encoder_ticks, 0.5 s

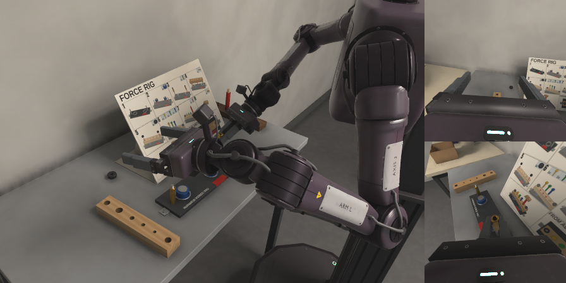R joints 56 45 -98 120 -4 -33 -115, 427 52 129, 50 65 -57, 80 -60 0, 15. L joints -18 13 55 130 -61 -12 -136, 462 410 317, 98 -12 -18, -13 -99 -2, 110. Torso joints 782. Base. Camera 165 864 684, 28 -78 -55, -93 -37 5
2682,2562,938,3409,2000,1676,744,15,1847,2196,2669,3527,1355,1912,504,110,782,0,0,2048

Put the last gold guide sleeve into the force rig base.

2669,2554,929,3390,2021,1685,726,0,1847,2196,2669,3527,1355,1912,504,110,782,0,0,2048
